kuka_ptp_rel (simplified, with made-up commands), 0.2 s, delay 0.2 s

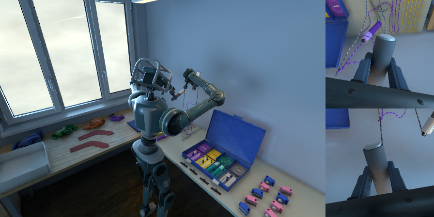R joints 117 24 -74 105 76 -87 64, 474 3 634, 73 26 -63, -34 94 -1, 30. L joints 115 68 -99 123 88 -71 36, 461 239 446, 49 -19 -85, 36 93 -1, 30. Torso joints 501. Base. Camera -545 -894 1064, 54 72 -44, 80 -61 -1

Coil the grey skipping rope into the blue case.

R: PTP_REL {A1 3.80, A2 -0.96, A3 1.46, A4 -5.90, A5 -1.93, A6 0.64, A7 -3.29}
R: GRIP(0.3)
L: PTP_REL {A1 4.10, A2 -1.21, A3 3.61, A4 -3.78, A5 2.34, A6 -1.50, A7 -1.22}
L: GRIP(0.4)
